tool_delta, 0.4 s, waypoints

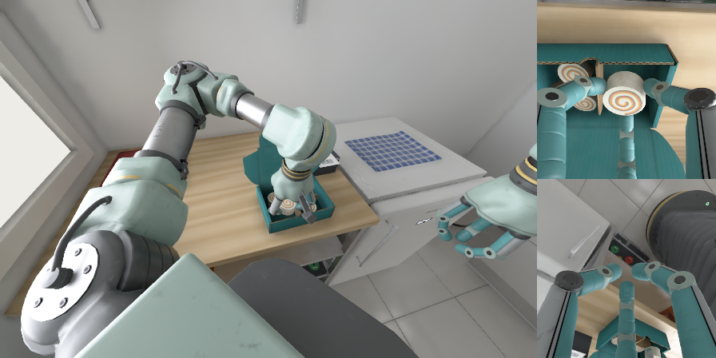R 368 326 167, 1 100 -1, -92 0 -40, 14, tips 0 -15 146, 13 8 147, -13 8 147. L 48 385 301, -5 98 20, -69 12 -71, 44, tips 0 29 147, 28 -17 146, -25 -14 146. Base. Head 36 44. Camera 1332, 0 70 72, 100 0 0

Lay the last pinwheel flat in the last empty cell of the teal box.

R500500500500500500510t500495500i504502500m495502500 L498501521496493499485t500496499i496503498m504502499 B500500500 E500500
